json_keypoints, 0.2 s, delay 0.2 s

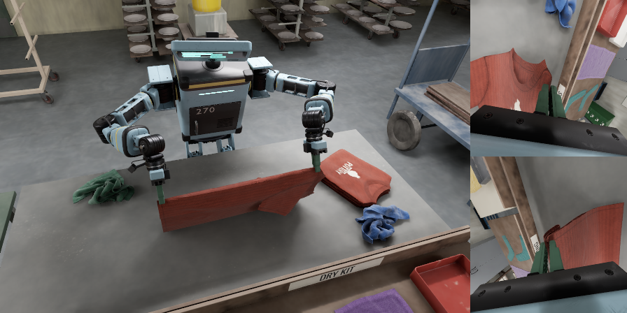R 623 -328 1094, 52 0 -86, -86 -1 -52, 6. L 614 308 1094, 51 1 -86, 86 1 51, 4. Base. Camera 1445 -306 2004, -72 22 -66, 28 96 3
{"right": {"points": [561.0, -328.3, 1196.7, 634.5, -327.9, 1100.8, 611.9, -328.1, 1087.2]}, "left": {"points": [552.8, 307.4, 1196.8, 624.5, 308.5, 1099.8, 604.1, 308.4, 1087.6]}, "base": [0.0, 0.0, 0.000]}

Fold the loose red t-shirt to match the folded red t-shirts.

{"right": {"points": [561.8, -329.1, 1254.2, 647.7, -328.7, 1169.5, 627.8, -328.9, 1153.2]}, "left": {"points": [553.3, 308.5, 1254.4, 636.5, 309.4, 1167.3, 620.9, 309.2, 1154.7]}, "base": [0.1, 0.0, 0.000]}
